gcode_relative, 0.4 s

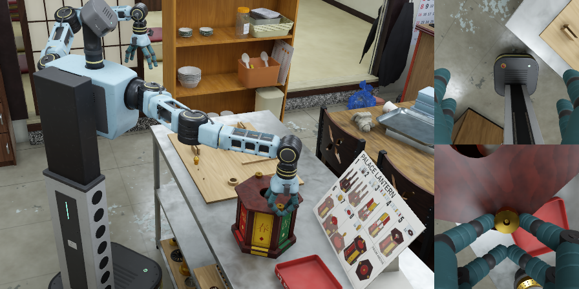R -12 -786 210, 0 0 -100, 49 -87 0, 21, tips 18 -18 131, 19 19 131, -19 7 127, -19 -6 127. L 441 92 355, 0 0 -100, 0 -100 0, 112, tips 19 66 131, 19 -66 131, -19 -66 131, -19 66 131. Base. Camera -1130 -1135 1126, 76 40 -52, 49 -87 5

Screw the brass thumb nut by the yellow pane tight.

T1 G91 G1 X4.0 Y-5.4 Z0.9 A0.0 B0.1 C22.2 S30.4
T1 M100 (thumb) 0.0 -6.5 0.6
T1 M100 (index) 0.0 7.7 1.2
T1 M100 (middle) 0.0 6.3 0.6
T1 M100 (ring) 0.0 -6.2 0.6
